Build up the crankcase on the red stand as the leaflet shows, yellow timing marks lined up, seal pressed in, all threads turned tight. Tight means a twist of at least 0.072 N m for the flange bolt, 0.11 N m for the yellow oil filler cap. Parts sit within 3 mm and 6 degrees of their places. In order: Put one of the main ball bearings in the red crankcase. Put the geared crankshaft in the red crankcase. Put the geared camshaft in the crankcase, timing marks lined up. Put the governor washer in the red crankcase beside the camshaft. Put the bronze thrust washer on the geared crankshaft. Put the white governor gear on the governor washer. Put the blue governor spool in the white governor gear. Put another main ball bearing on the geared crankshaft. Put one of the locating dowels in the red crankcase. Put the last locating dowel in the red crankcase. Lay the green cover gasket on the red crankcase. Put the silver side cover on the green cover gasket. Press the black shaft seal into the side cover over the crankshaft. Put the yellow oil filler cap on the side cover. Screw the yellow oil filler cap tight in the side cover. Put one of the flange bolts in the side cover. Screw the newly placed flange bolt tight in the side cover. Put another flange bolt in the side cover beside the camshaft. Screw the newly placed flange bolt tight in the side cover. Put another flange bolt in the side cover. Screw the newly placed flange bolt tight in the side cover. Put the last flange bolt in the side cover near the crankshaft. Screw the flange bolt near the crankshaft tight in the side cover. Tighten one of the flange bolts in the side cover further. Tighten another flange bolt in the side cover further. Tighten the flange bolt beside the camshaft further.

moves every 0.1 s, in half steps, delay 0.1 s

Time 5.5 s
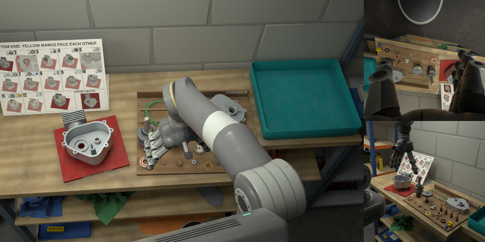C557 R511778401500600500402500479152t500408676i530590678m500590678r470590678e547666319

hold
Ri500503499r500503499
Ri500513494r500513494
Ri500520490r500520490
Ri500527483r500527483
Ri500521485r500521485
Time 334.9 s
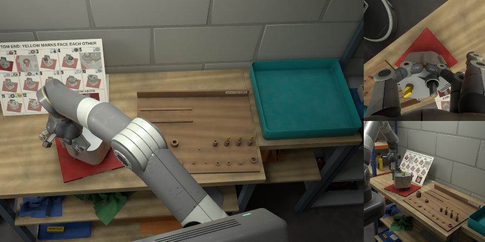C557 R422819428500600499414500550004t500485658i530606671m500512660r470599674e487710367

R502498501500474500500t500499500m500501500r500506497
R502500501500438500500t500497500m500503500
R502500499500410500500t500496500m500504500
R501500498500400500500m500503500
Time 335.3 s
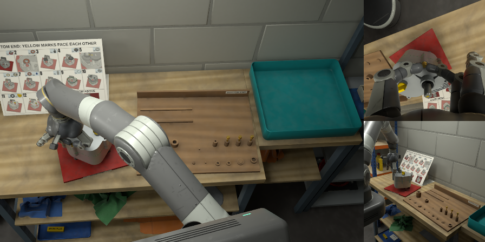C557 R422819428501600500400501509009t500483658i530608670m500515660r470604672e490710369

R499500498500400500500
R500500500500400500500i500507495r500509494
R500500500499416502500i500512491r500514490
R500500500499456502500i500512490r500515489
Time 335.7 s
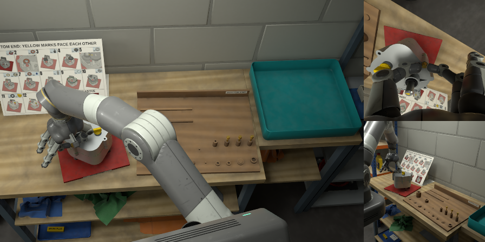C557 R422819428500600500420500441012t500481658i530614666m500516660r470612667e493710373

R500500500500488500500r500511492
Ri500506495r500507495
Ri500505496r500503497
R502500501500498500500t500505500m500495500r500501499
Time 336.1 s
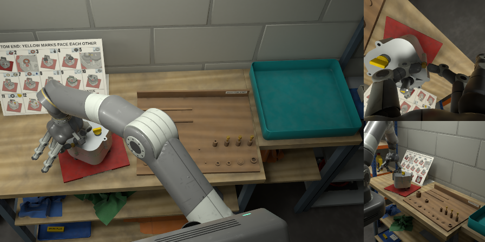C557 R422819428500600500423500436012t500481658i530624658m500516660r470623659e494710374

R500500500500492500500r500502498
R500500500500490500500i500501499m500495500
R500500500500498500500t500504500m500500499
R500500500500522500500t500500499m500497498r500503498
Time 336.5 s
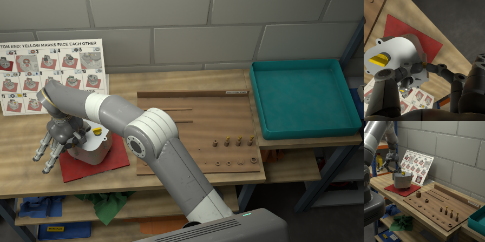C557 R422819428500600500426500433005t500485658i530623659m500513661r470622660e494710374

R500500500500560500500t500502498i500498501m500493496r500499500
R500500500500592500500t500501498i500495504m500494498r500495504
R500500500500604500500i500496504r500492506e476498475
R502500501500606500500t500502498i500498501m500495498r500492506
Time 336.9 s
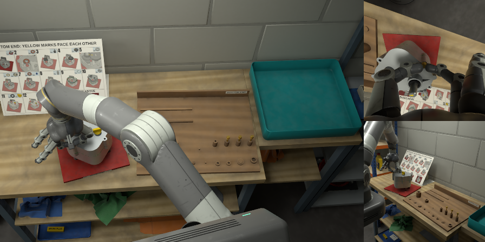C557 R422819428500600500401500488004t500485657i530616665m500512660r470618663e490710370

R502500501500608500500t500503498i500498501r500492506
R502500501500594500500t500504498i500495504m500493497r500492505
R502500501500552500500t500505498i500492505m500492496r500492505
Ri500492505r500492505
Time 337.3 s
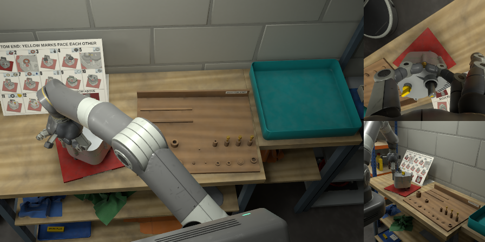C557 R421819428500600499414500550004t500485657i530611668m500512660r470608669e487710366

Rr500492505
R502502501501500498500i500493504m500491496r500492504
Ri500493504
Ri500493503r500496502
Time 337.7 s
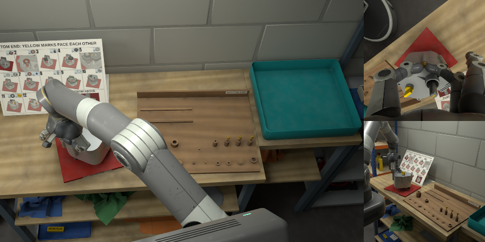C557 R421819428501600500414501551004t500485658i530602673m500512660r470598675e487710366

R502502501500498500500t500503498i500498501m500494497
R502500501500492500500t500501499i500503498m500499499r500501500
R502500501500476500500t500499500i500505498m500501500r500502499
R502500501499442502500t500497500m500503500
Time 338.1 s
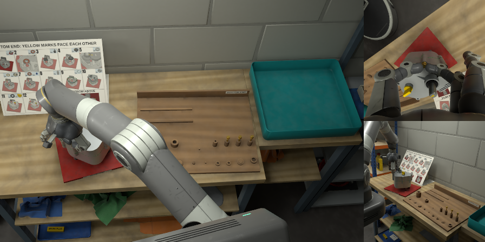C557 R422819428501600500410501543004t500485658i530602673m500512660r470598675e487710367

R502500499499412502500t500496500m500504500
R501500498500400500500t500497500m500503500
R500498500500400500500
R500500500500400500500i500508495m500501500r500510494
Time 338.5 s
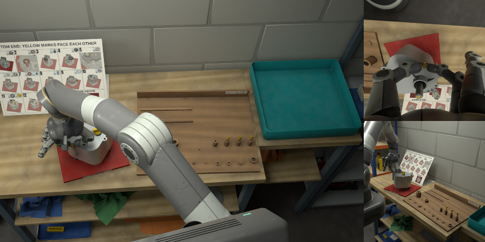C557 R422819428500600500404500473011t500481658i530604672m500516660r470599675e491709371

R500500500500412500500i500513491r500516490
R500500500500452500500i500513491r500516490
Ri500512491r500514490
R500500500500500500500i500508493r500511492
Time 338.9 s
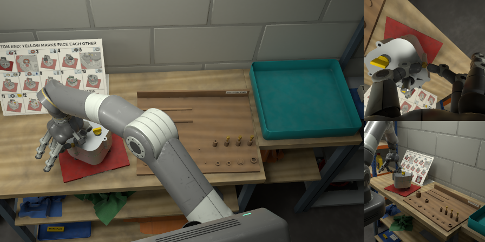C557 R422819428500600500423500436012t500481657i530619662m500516660r470617663e493710373

Ri500505495
R500500500500500500500t500505500i500504497m500495500r500504496
R500500500500498500500
R501500498500496500500m500495500
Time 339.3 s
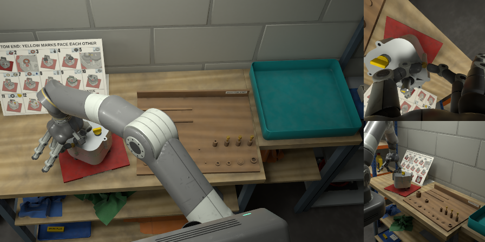C557 R422819428500600500423500436006t500484658i530623659m500513660r470623658e493710373

R500500500500502500500t500504500m500495500
R500500500500520500500t500500499m500497498r500500501
R500502500500558500500t500502498i500495504m500494496r500497503
R500502500500590500500t500504497i500493506m500492495r500493506
